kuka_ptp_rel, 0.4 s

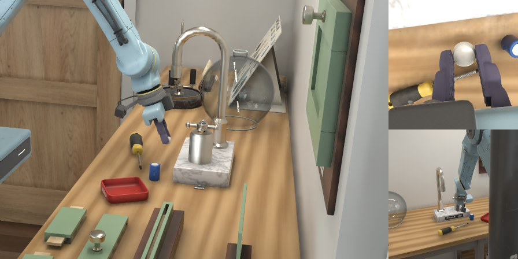R joints -10 31 -6 116 10 14 -15, 583 50 926, 38 3 -93, 7 -100 0, 22. Torso joints 509. Base. Camera 791 -1356 1415, -9 94 -32, 99 12 6

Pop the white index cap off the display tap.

PTP_REL {A1 2.34, A2 7.08, A3 3.61, A4 0.56, A5 3.00, A6 -9.17, A7 1.60}
GRIP(12.7)
